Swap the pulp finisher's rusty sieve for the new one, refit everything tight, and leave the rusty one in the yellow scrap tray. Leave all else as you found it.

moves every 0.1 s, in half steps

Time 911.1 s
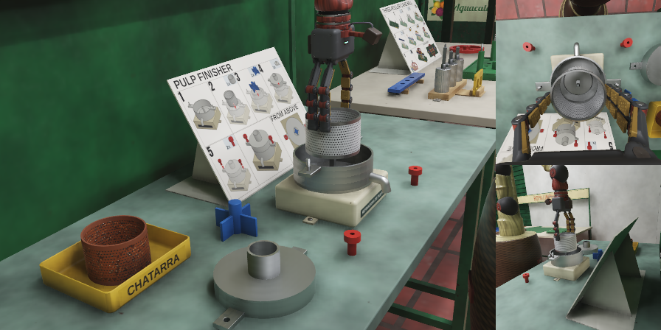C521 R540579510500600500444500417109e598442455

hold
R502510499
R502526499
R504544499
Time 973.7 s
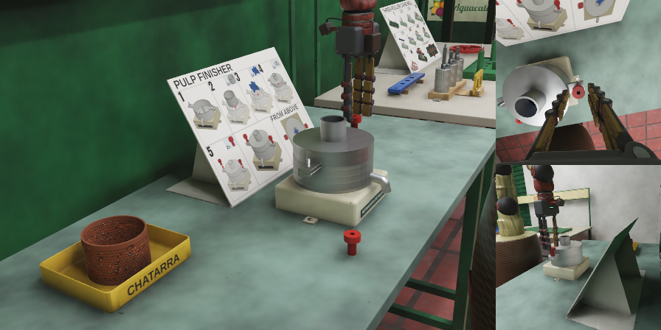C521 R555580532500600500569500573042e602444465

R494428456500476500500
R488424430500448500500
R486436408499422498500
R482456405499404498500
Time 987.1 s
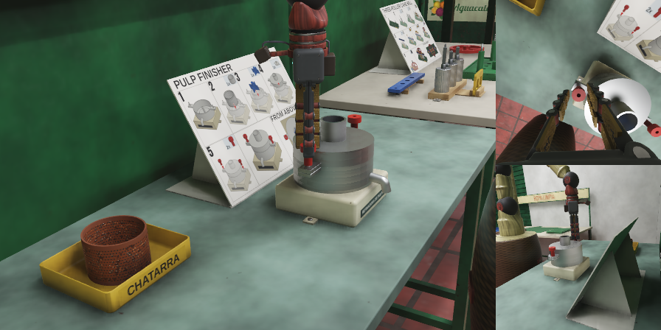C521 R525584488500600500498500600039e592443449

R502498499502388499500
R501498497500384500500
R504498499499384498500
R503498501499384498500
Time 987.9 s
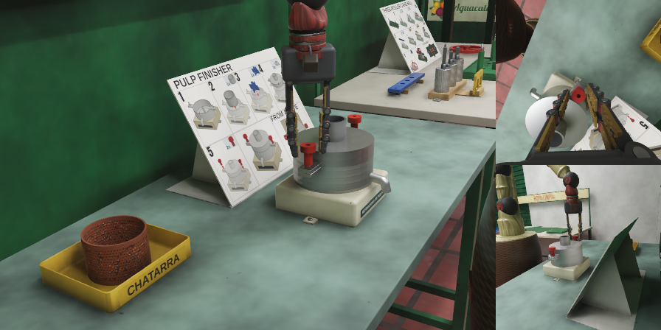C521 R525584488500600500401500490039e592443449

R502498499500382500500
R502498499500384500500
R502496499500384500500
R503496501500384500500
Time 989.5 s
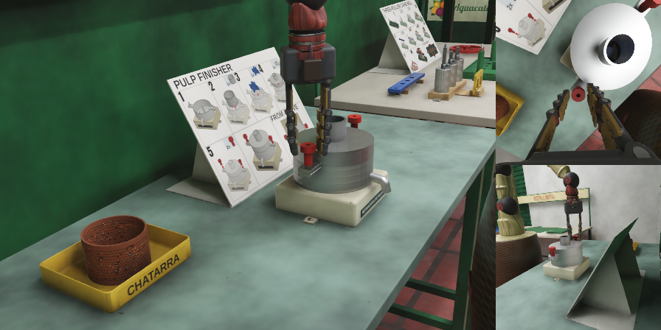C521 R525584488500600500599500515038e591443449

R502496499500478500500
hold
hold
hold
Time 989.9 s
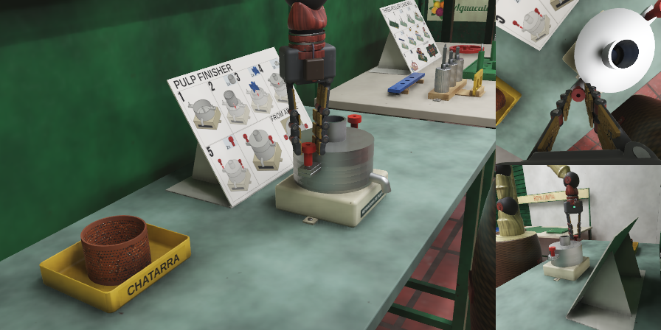C521 R525584488500600500598500520028e591443449

hold
R504498499500540500490
R504498499500580500500
R504498499500604500500
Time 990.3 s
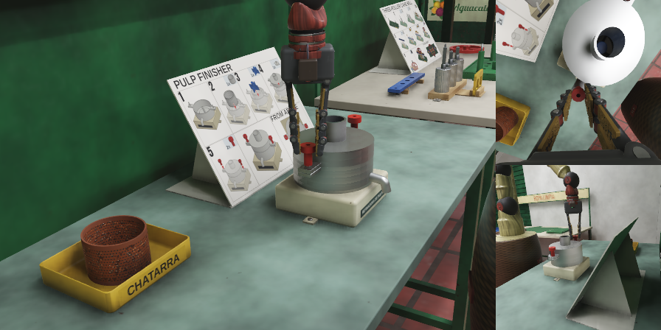C521 R525584488500600500599500484027e592443449

R504498499500612500500
R504498499501616502500
R504498499501616502500
R504496499500616500500
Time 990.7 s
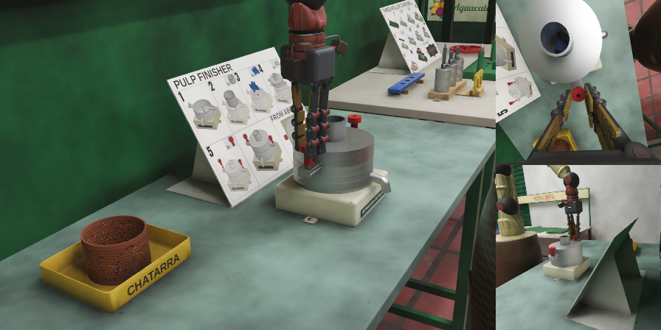C521 R525584488500600500556500417027e592443449

R504496499500616500500
R504496499501618502500
R504496499501618502500
R504496499501616502500
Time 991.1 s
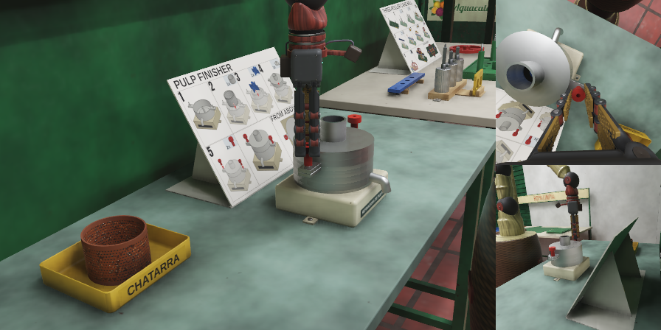C521 R525584488500600500476500403027e592443449

R504496499500616500500
R504496499500616500500
R503496497500616500500
R503496497500618500500
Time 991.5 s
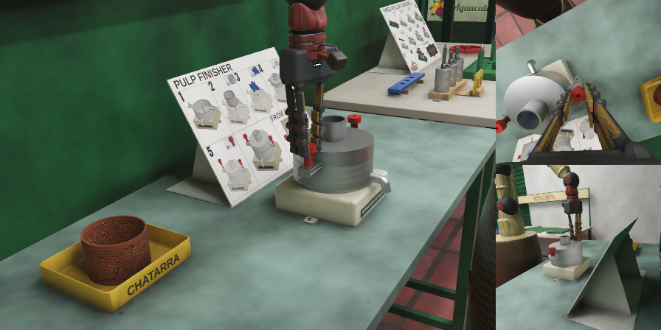C521 R525584488500600500412500452027e592443449

R503496497500618500500
R503496497500616500500
R503496497501616502500
R503496497501616502500
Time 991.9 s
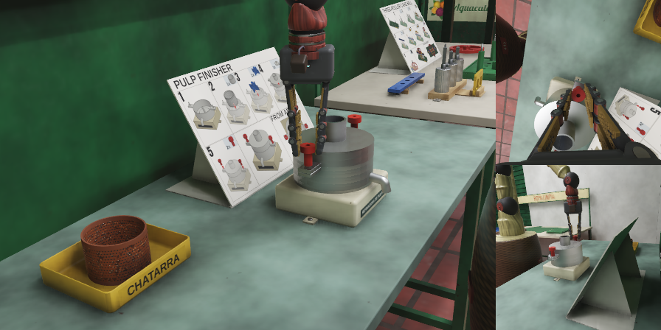C521 R525584488500600500405500533027e592443449

R503496497500616500500
R504496499498616501500
R504496499501618502500
R501496497501618502500
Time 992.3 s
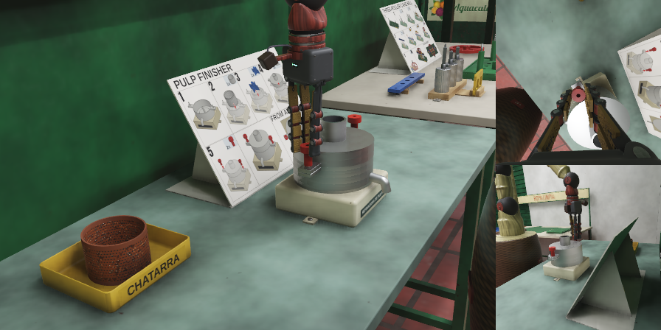C521 R525584488500600500460500592027e592443449

R501496497501614502500
R502496499501606502500
R502496499500590500512
R502494499500556500500
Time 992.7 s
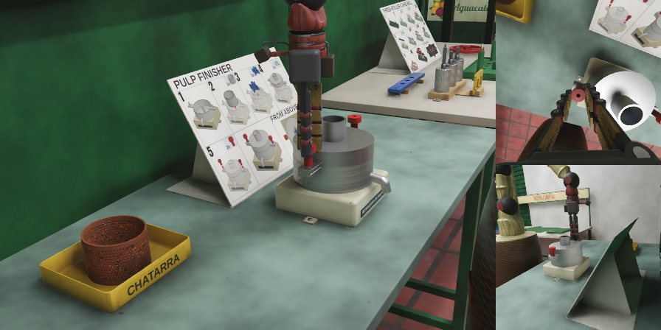C521 R525584488501600500529500596027e591443449

hold
R504494499501504502500
R504496499
hold
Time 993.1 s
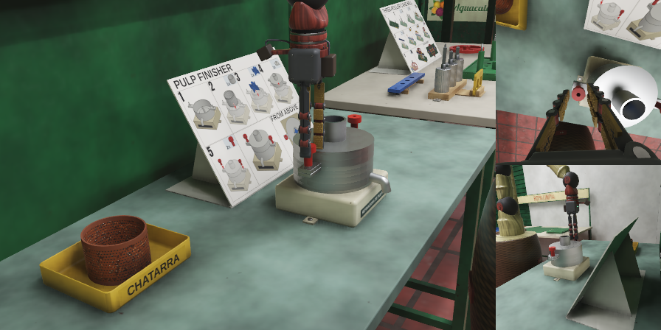C521 R525584488500600500533500594039e592443449

R500498500500492500500
R500498500500460500500
R502496499500424500500
R504496499500398500500
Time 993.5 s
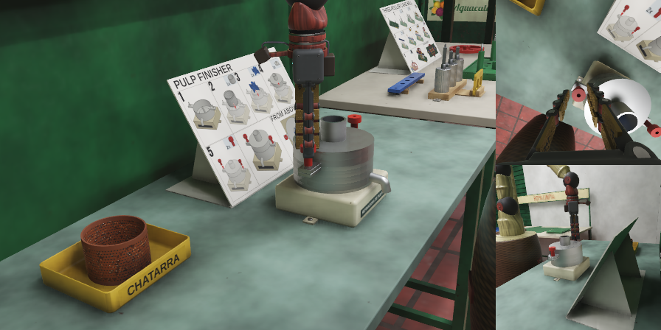C521 R525584488500600500497500600039e592443449

R504496499500388500500
R502498499500384500500
R502498499500384500500
R502498499500384500500
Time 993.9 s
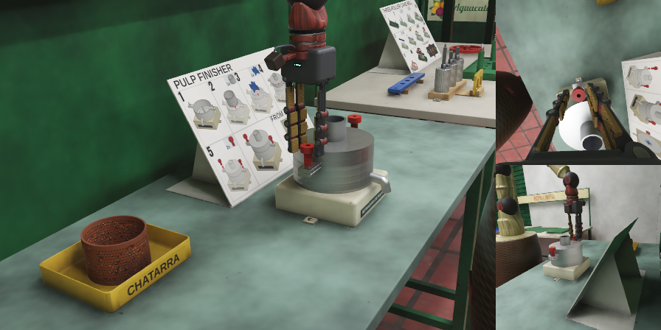C521 R525584488500600500425500566039e592443449

R503496501502384499500
R503496501502384499500
R502496499500384500500
R502498499499384498500
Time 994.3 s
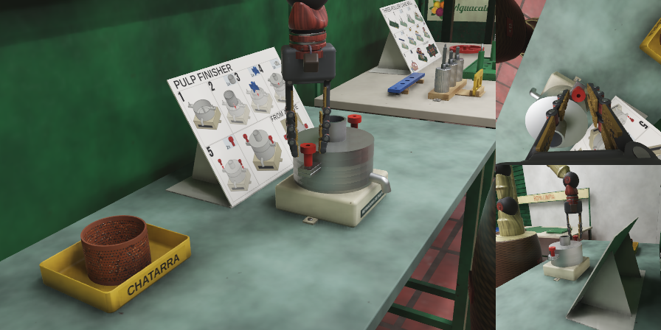C521 R525584488500600500401500490039e592443449

R502498499499384498500
R502498499500384500500
R502496499500382500500
R503496501500382500500
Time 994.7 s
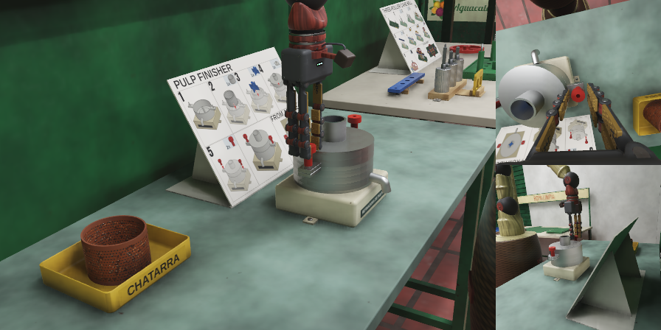C521 R525584488500600500433500426039e592443449

R502496499500384500500
R502498499500384500500
R502498499500384500500
R502498499500384500500
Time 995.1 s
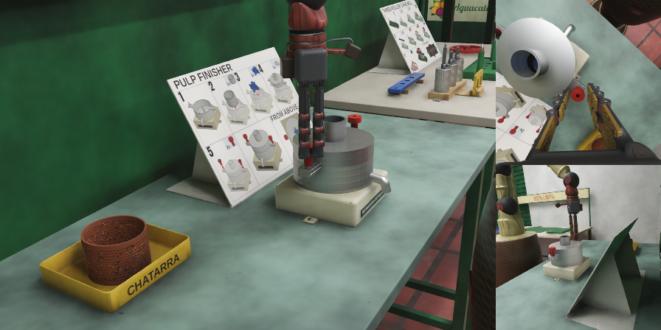C521 R525584488500600500509500400039e592443449

R502496499500384500500
R502496499500384500500
R502496499500384500500
R503498501500384500500
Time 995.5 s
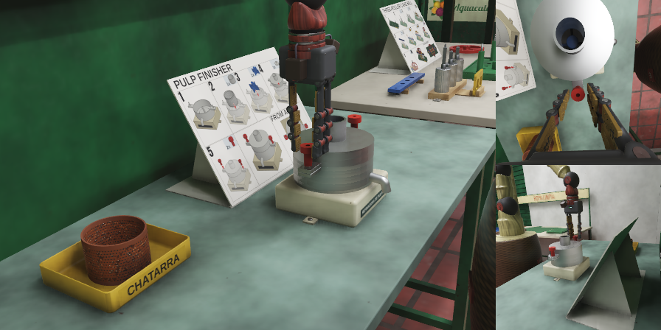C521 R525584488500600500580499439039e591443449

R503498501500384500481
R502498499500394500500
R502496499501410502500
R502496499501444502500
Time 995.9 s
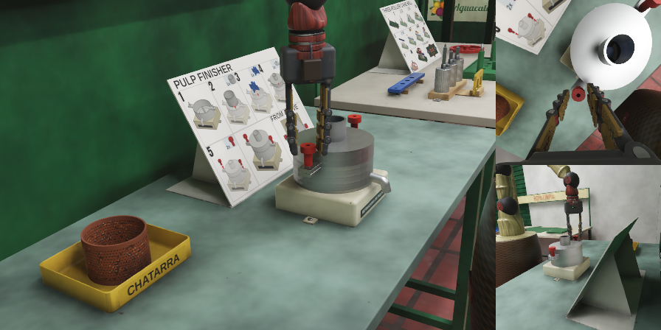C521 R525584488500600500599500515038e591443449

hold
hold
hold
hold
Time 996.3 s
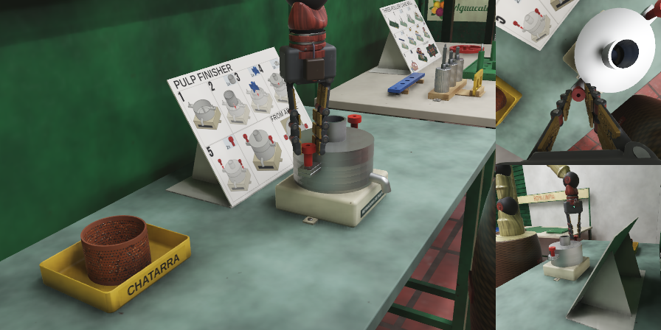C521 R525584488500600500598500519027e592443449

hold
R504498499500540500490
R504498499500580500500
R504498499500604500500
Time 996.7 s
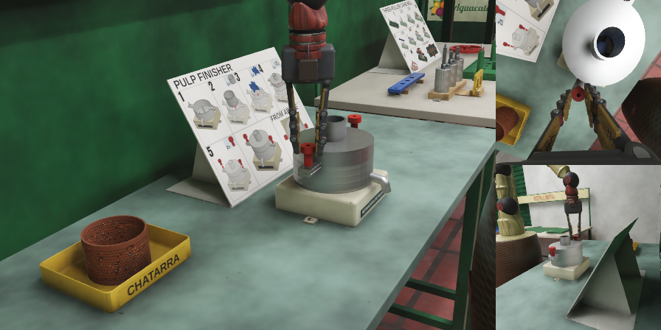C521 R525584488500600500600500492027e592443449

R504498499500612500500
R504498499500616500500
R504498499500616500500
R504496499498616501500
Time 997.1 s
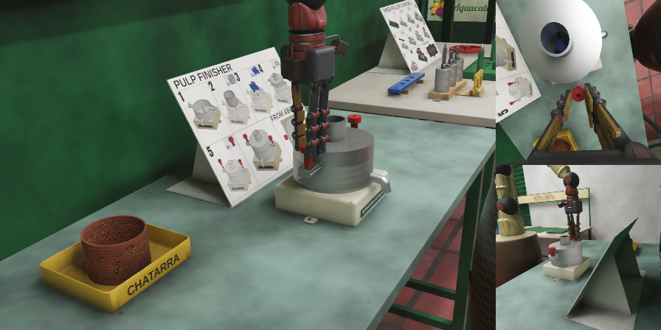C521 R525584488500600500555500417027e592443449

R504496499498616501500
R504496499500616500500
R504496499500616500500
R504496499500618500500
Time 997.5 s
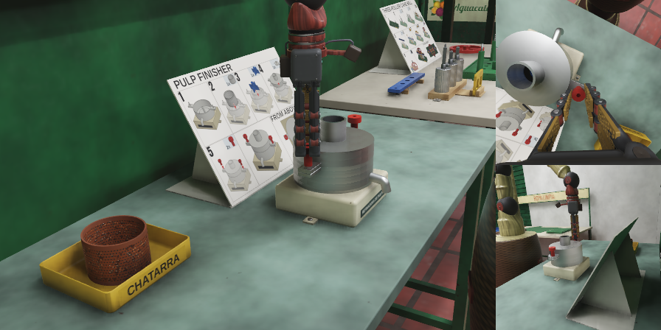C521 R525584488500600500476500403027e592443449

R503496497501618502500
R503496497501616502500
R503496497501616502500
R503496497498616501500
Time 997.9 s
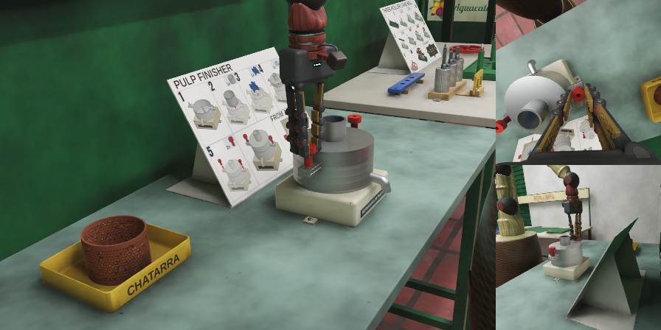C521 R525584488500600500412501452027e592443449

R503496497499616503500
R503496497501618502500
R503496497501618502500
R501496497501616502500
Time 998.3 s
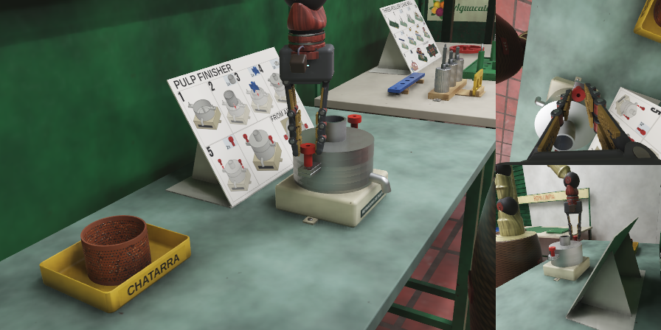C521 R525584488501600500406501533027e592443449

R501496497501616502500
R501496497501616502500
R502496499501618502500
R502496499501618502500
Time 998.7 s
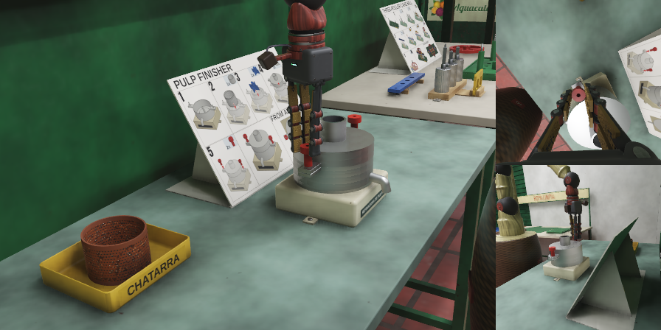C521 R525584488501600499461501592027e591443449

R502496499501616502500
R502496499503606501500
R502496499502590499512
R502496499502554499500
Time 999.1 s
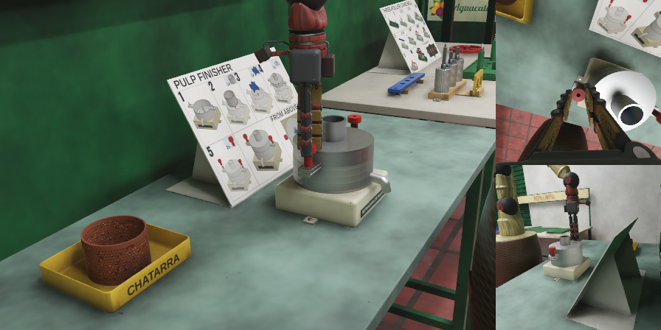C521 R525584488500600500529500596027e591443449

R502496499500522500500
hold
hold
R502496499502498499500
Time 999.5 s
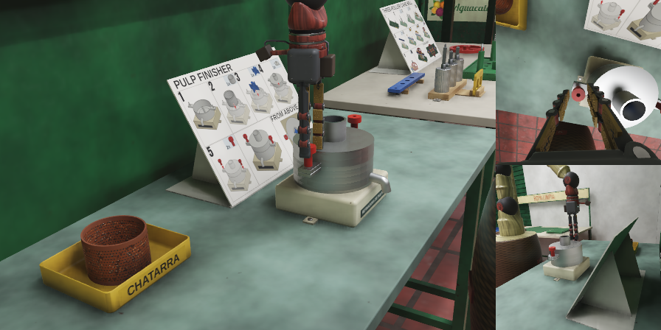C521 R525584488500600499533501594039e592443449

R502496499502492499500
R502496499500460500500
R504498499500424500500
R502498499500400500500
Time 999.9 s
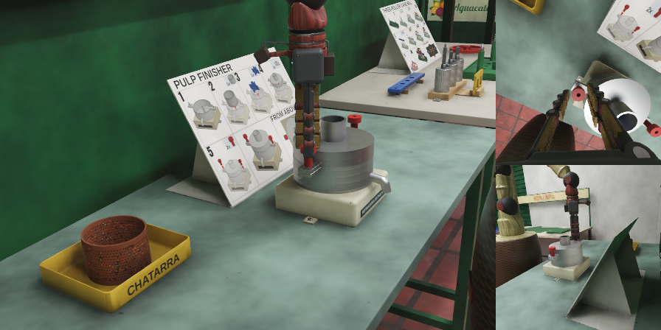C521 R525584488500600500506500600039e592443449

R502498499500388500500
R502496499500384500500
R504496499500384500500
R502496499500384500500
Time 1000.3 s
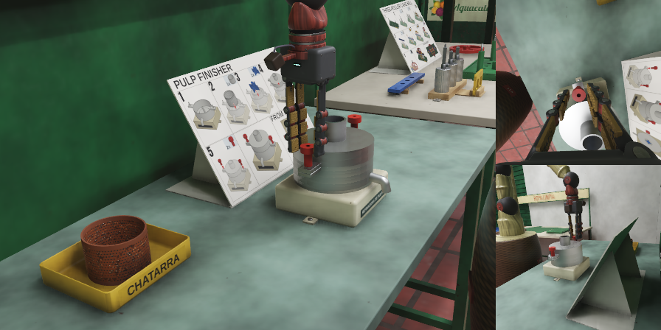C521 R525584488500600500432500574039e592443449

R502498499500384500500
R503498501500384500500
R503498501500384500500
R502496499500382500500
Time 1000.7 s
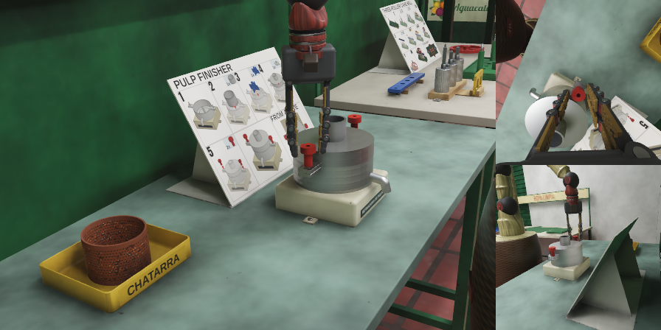C521 R525584488500600500401500490039e592443449

R502496499500382500500
R502496499500384500500
R502498499502384499500
R502498499502384499500
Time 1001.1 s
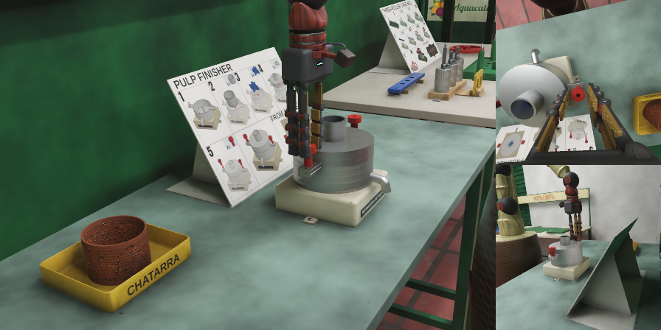C521 R525584488500600500441500419039e592443449

R504498499499384498500
R502496499499384498500
R503496501500384500500
R502496499501384502500
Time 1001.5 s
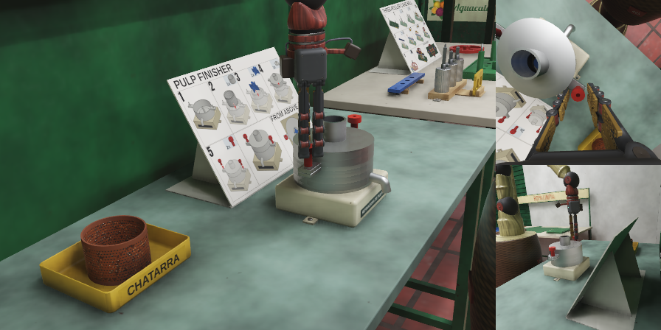C521 R525584488500600500519500402039e592443449

R504498499500384500500
R502498499500382500500
R500498500500382500500
R500496500500384500500
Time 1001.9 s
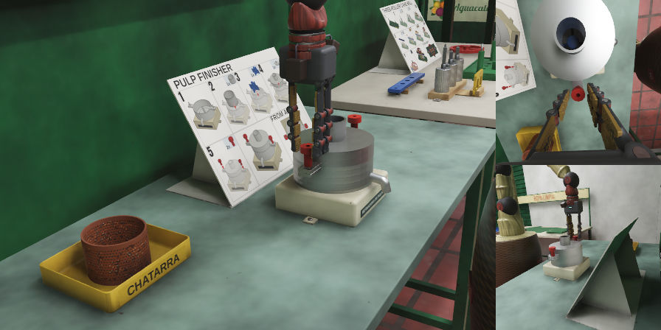C521 R525584488500600500586500448039e591443449

R502496499502386499481
R504496499500394500500
R504498499500410500500
R503498501500446500500
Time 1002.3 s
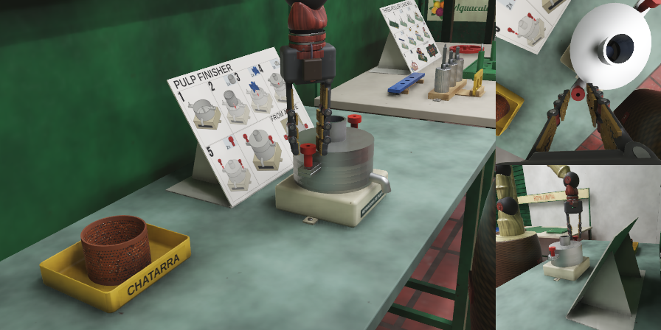C521 R525584488500600500599500515033e592443449

R502498499500478500500
R502496499
hold
hold
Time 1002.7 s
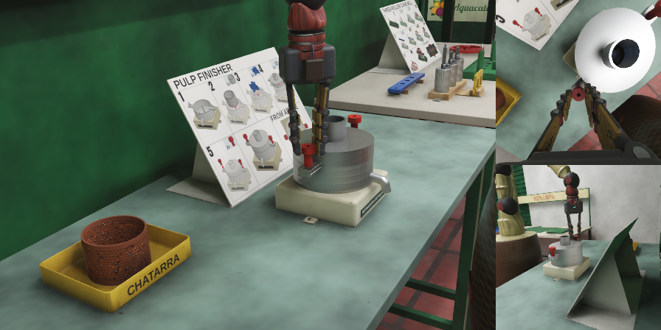C521 R525584488500600500598500520027e591443449

hold
R504496501500540500490
R504496501501580502500
R504496501501606502500
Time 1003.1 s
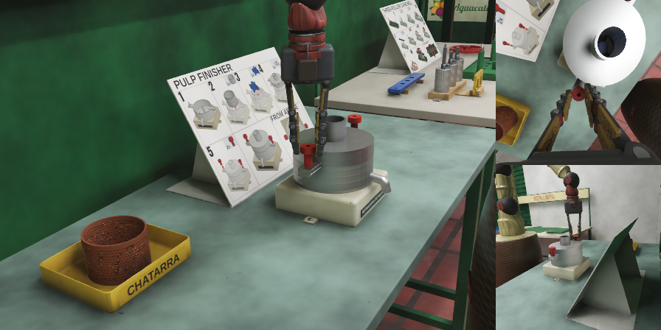C521 R525584488500600500599500484027e592443449

R504496499500612500500
R504496499500616500500
R504496499500618500500
R506496498501620502500
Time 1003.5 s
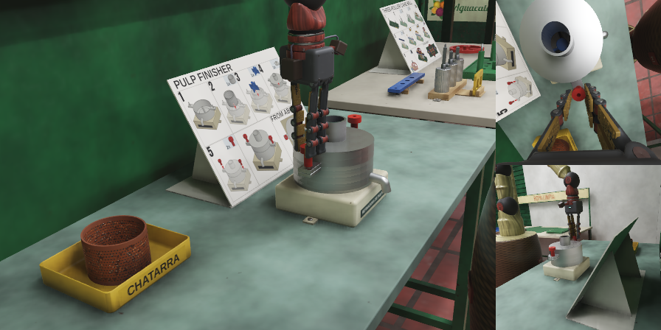C521 R525584488500600500556500417027e591443449

R506496498501618502500
R506496498500618500500
R506496498500618500500
R505496496500618500500
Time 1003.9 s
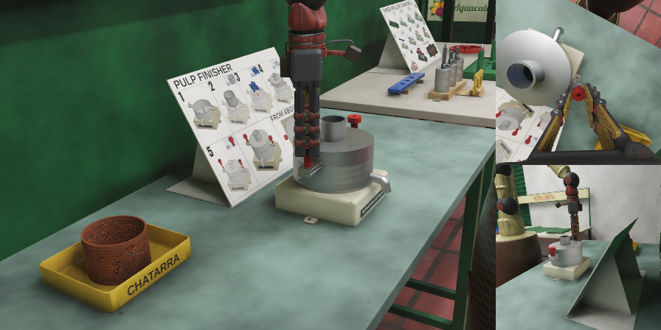C521 R525584488500600500487500401027e592443449

R503496497500618500500
R503496497500618500500
R503496497500618500500
R503496497500618500500
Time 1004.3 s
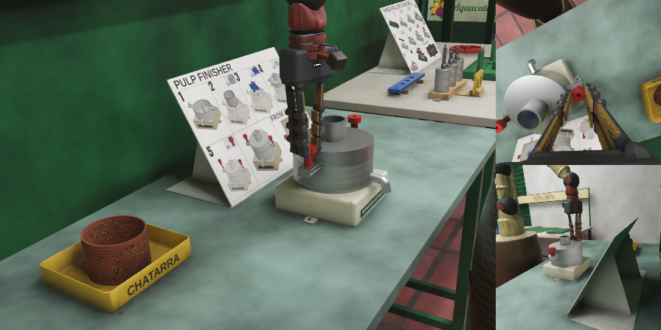C521 R525584488500600500413500452027e592443449

R503496497501618502500
R503496497501618502500
R501496497501618502500
R501496497499618503500
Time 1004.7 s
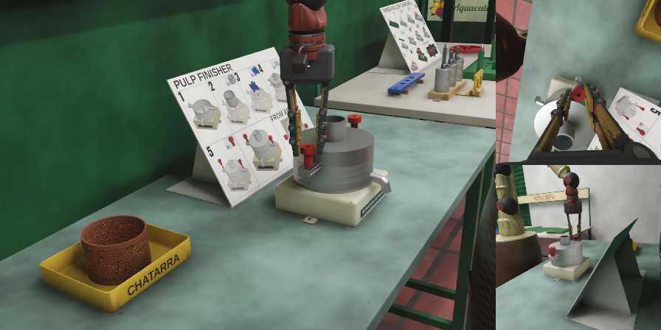C521 R525584488501600501402500522027e592443449

R501494497499618503500
R501494497499618503500
R501494497501618502500
R501494497501618502500
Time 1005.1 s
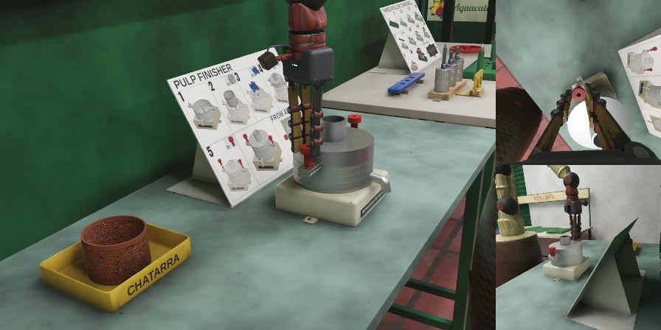C521 R525584488501600500451500587027e591443449

R502494499501614502500
R502494499501606502500
R502494499501590502512
R502494499503556501500
